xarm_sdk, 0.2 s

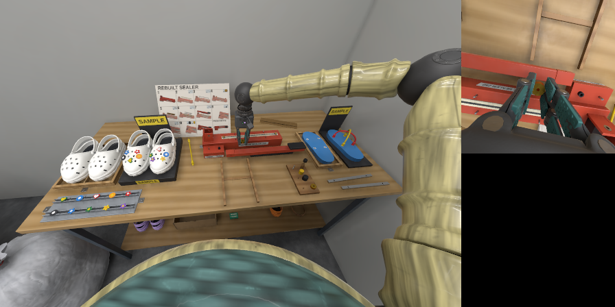R 726 -11 114, 0 -1 -100, -7 100 -1, 20. Base. Camera 131 5 610, 70 5 -71, 7 -100 0
arm.set_servo_cartesian([726.3, -10.9, 114.2, -179.5, -0.2, -176.0])
arm.set_gripper_position(152)
base.move(0.0, 0.0, 0.0)

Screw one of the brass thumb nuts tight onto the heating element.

arm.set_servo_cartesian([748.3, 19.6, 116.9, -179.9, 0.3, -167.0])
arm.set_gripper_position(125)
base.move(0.1, 0.0, 0.0)
